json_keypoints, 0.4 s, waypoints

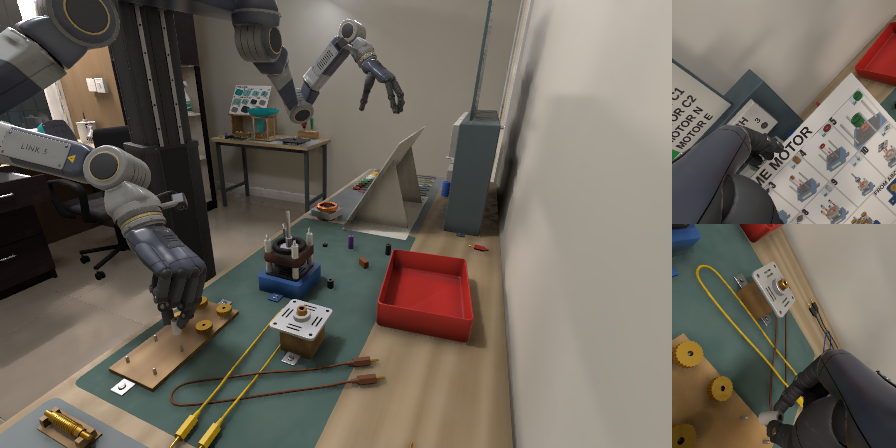R 422 -306 872, 11 -33 -94, 95 31 0, 1, tips 15 36 124, 16 57 126, 7 45 63, -10 43 56, -22 42 51. L 331 447 1134, 0 0 -100, -100 0 0, 96, tips 15 12 123, 21 -106 124, 4 -106 125, -13 -107 122, -28 -104 102. Base. Camera 855 -502 1202, -53 75 -39, 81 59 2
{"right": {"points": [408.9, -267.1, 985.0, 411.9, -309.3, 872.2, 431.4, -303.0, 872.2], "thumb": [15.4, 35.7, 124.4], "index": [16.5, 57.3, 125.6], "middle": [6.6, 45.3, 62.9], "ring": [-10.0, 43.1, 55.7], "little": [-21.9, 41.7, 51.1]}, "left": {"points": [331.3, 447.4, 1253.7, 273.0, 447.3, 1133.9, 389.0, 447.3, 1133.6], "thumb": [15.0, 12.0, 123.1], "index": [21.1, -105.7, 124.2], "middle": [4.0, -106.2, 125.3], "ring": [-12.5, -106.9, 121.5], "little": [-28.1, -104.4, 102.2]}, "base": [0.0, 0.0, 0.000]}

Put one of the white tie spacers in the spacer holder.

{"right": {"points": [410.5, -266.3, 971.1, 413.8, -308.2, 858.2, 432.8, -301.8, 858.2], "thumb": [16.8, 46.8, 120.9], "index": [18.0, 46.0, 121.6], "middle": [6.5, 44.1, 63.0], "ring": [-10.3, 42.5, 55.7], "little": [-21.5, 41.7, 51.3]}, "left": {"points": [331.2, 448.1, 1253.4, 273.1, 448.0, 1133.5, 389.1, 448.1, 1133.3]}, "base": [0.0, 0.2, 0.000]}
